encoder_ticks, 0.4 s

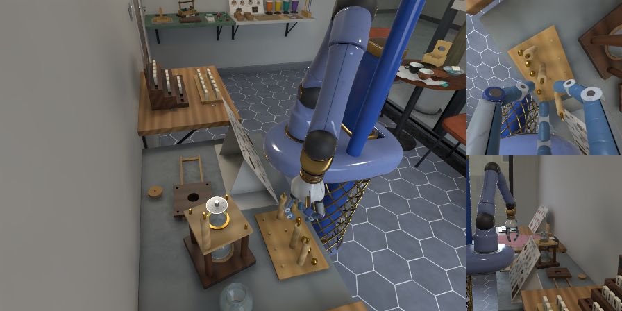R joints -79 24 -16 121 11 36 110, 220 350 192, 0 0 -100, 58 -81 0, 34, tips 0 -25 146, 22 13 146, -21 12 147. Torso joints 587. Base. Camera 522 784 815, -17 -75 -64, -98 20 2
1148,2317,1866,3426,2171,2462,3300,34,0,-25,146,22,13,146,-21,12,147,587,0,0,2048

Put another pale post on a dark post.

1153,2344,1881,3440,2189,2420,3292,34,0,-24,146,22,12,147,-21,12,147,587,0,0,2048
